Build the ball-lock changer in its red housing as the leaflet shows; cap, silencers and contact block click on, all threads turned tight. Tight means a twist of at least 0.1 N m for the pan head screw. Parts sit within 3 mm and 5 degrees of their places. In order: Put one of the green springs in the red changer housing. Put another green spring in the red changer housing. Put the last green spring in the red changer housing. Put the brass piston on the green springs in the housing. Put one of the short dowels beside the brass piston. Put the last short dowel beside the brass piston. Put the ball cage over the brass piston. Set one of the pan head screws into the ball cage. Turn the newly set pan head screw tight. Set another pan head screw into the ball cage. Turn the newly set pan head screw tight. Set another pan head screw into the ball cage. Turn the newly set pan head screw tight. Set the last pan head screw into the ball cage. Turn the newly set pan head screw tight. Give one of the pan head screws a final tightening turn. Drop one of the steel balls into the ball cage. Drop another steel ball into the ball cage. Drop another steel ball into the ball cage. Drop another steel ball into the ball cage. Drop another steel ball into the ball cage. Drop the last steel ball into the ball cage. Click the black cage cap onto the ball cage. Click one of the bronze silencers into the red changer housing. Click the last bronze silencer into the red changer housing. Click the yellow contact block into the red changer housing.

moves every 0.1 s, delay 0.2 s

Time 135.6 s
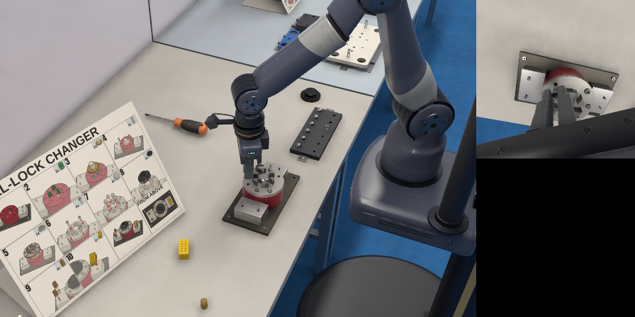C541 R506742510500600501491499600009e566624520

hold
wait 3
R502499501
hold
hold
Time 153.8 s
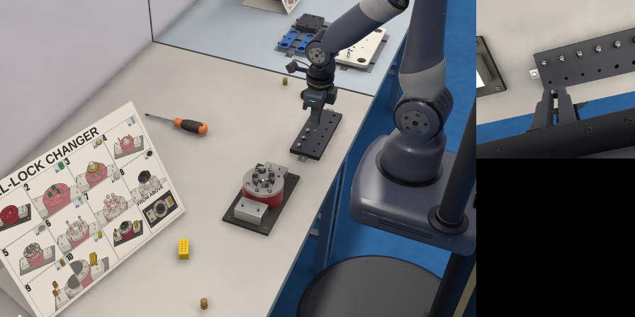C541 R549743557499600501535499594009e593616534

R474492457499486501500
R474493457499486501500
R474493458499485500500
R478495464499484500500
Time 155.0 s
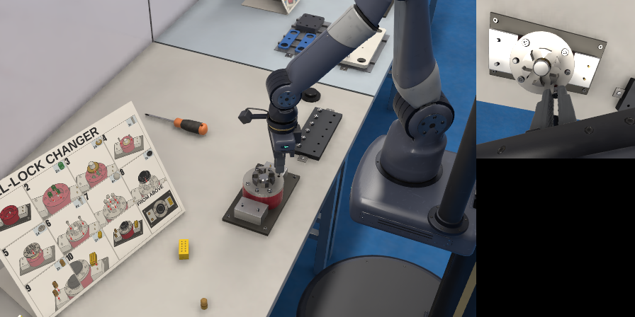C541 R525744517500600500491500600009e578619523

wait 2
R500500501
R500501501
R500503500
R501505500
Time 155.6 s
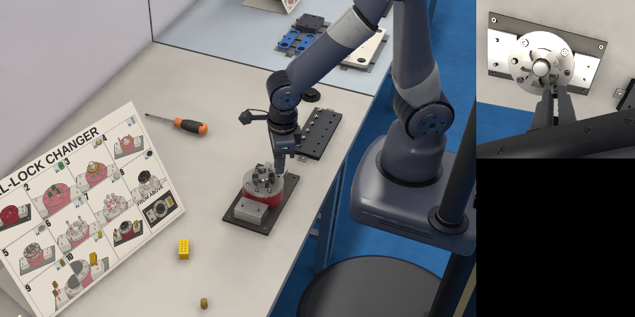C541 R525744517499600500491500600009e577620523

R501505500
R501505501
R500504501
R500504501
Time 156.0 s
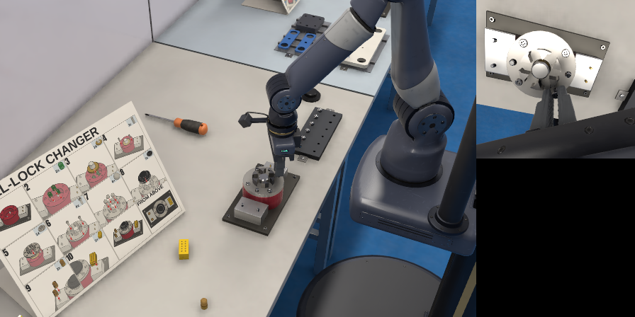C541 R525746517499600500491500600009e576620523

R501505500
R501505500
hold
hold
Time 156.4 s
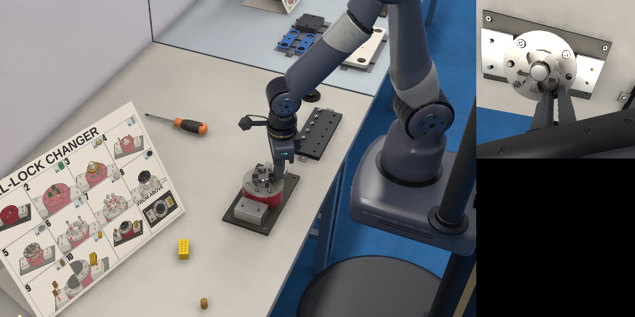C541 R524748517499600500491500600010e574621522

R501501500500500500510
R501501500500500500506
hold
hold
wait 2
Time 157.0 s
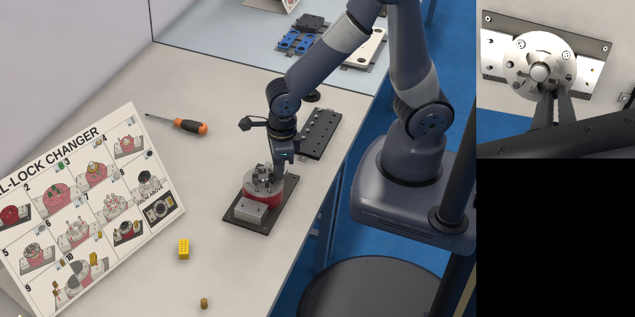C541 R524749517499600500491500600014e573621522

R502499501500501500500
R508499501500507501500
R514499501500513501500
R513500504500516500500
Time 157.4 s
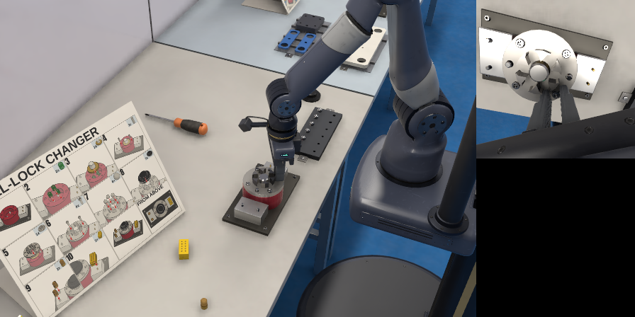C541 R525749517499600500493500600015e573621522

R509501508500518500500
R505500510500519500500
R502500511500518500500
R492500512500517500500
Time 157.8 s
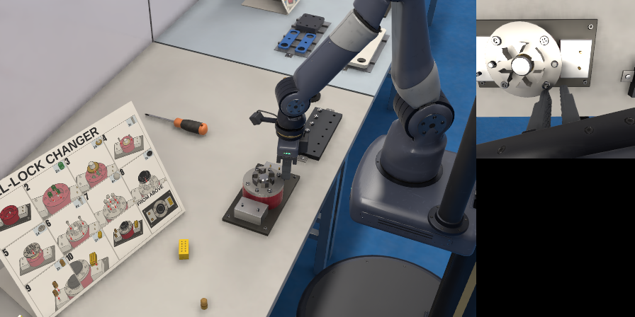C541 R530749519499600500518500598015e576620523

R482500511500515500500
R483500506500510500500
R495500499
R508500494
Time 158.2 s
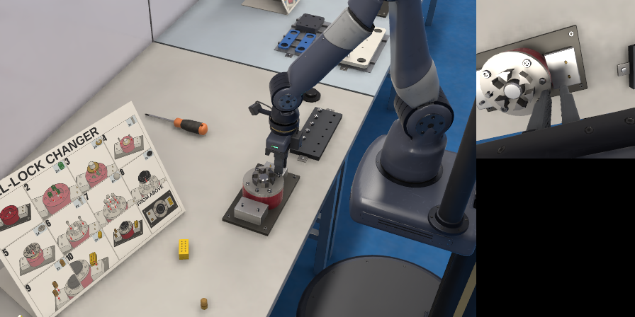C541 R525749523499600500541500591015e574621525

R516500491
R516500493
R509500498
R495500504
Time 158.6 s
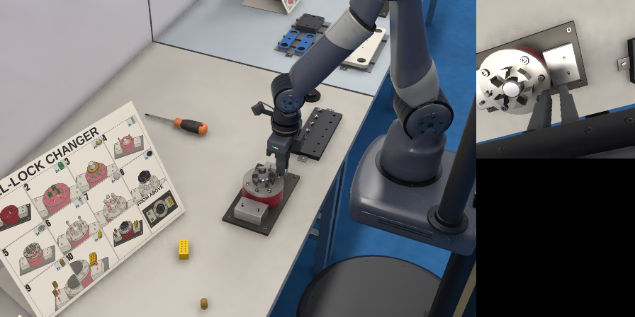C541 R528749522499600501543500590015e575620524

R485500508
R486500505
R495500499
R507500494
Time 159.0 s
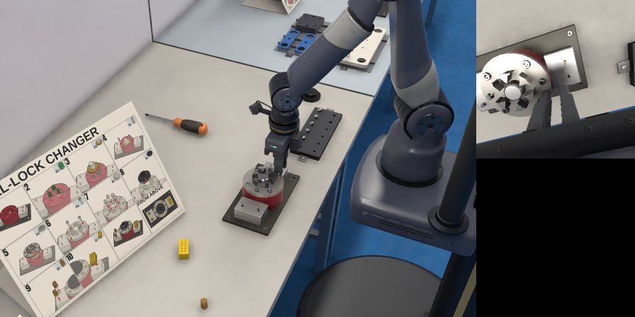C541 R525749523499600500542500591015e574621525

R516500491
R516500493
R507500499
R494500505
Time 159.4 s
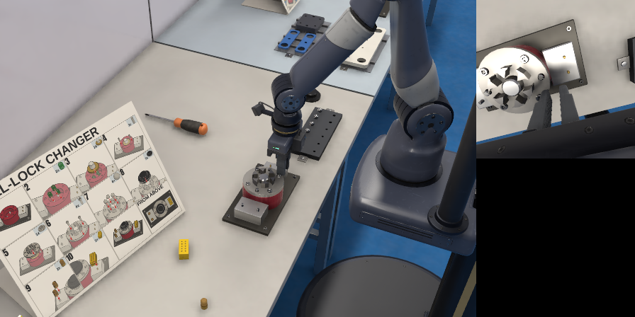C541 R528749522499600501542500591015e575620524

R485500508
R487500505
R496500499
R507500494
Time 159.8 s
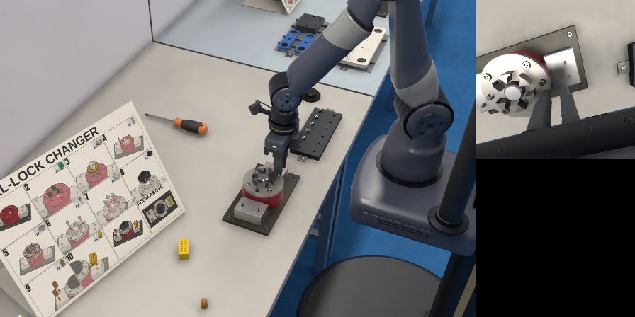C541 R525749523499600500542500591015e574621525

R516500491
R516500493
R509500498
R495500504
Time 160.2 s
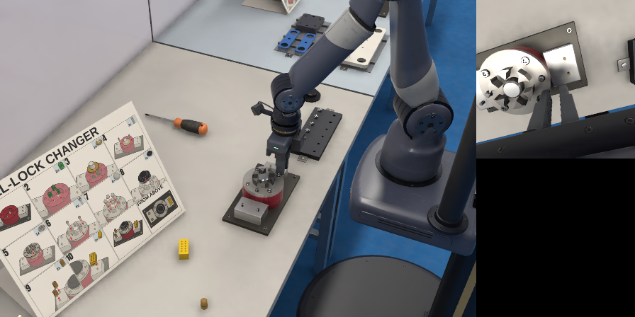C541 R528749522499600501542500591015e575620524

R485500508
R487500505
R496500499
R507500494
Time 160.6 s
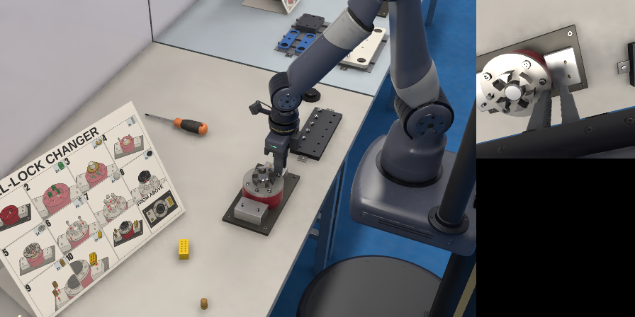C541 R525749523499600500542500591015e574621525

R516500491
R516500493
R509500498
R495500504
